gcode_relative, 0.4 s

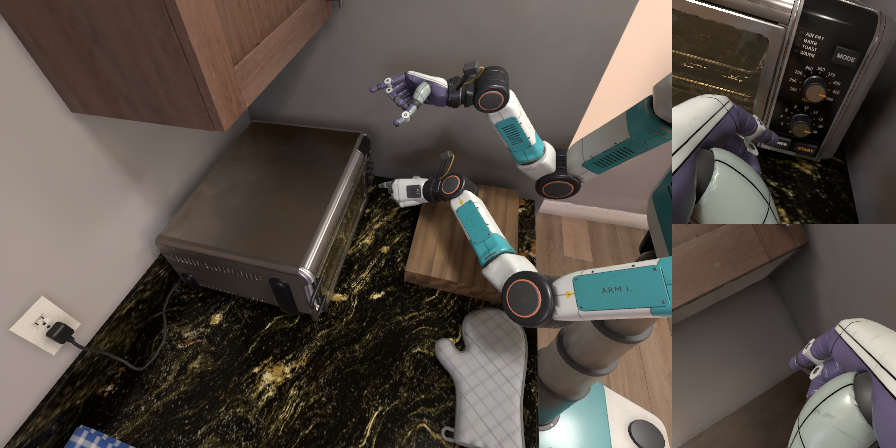R 595 -150 370, 72 62 -32, 69 -69 21, 65, tips 15 -10 122, 16 103 119, 6 36 87, -9 31 79, -18 32 71. L 568 -223 74, 33 -73 -60, -91 -41 0, 65, tips 15 10 122, 16 -103 119, 6 -36 87, -9 -31 78, -18 -32 70. Camera 422 559 792, 29 -61 -74, -94 -33 -9

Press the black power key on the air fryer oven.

T2 G91 G1 X5.0 Y-2.8 Z-6.6 A0.0 B0.0 C0.0 S64.5
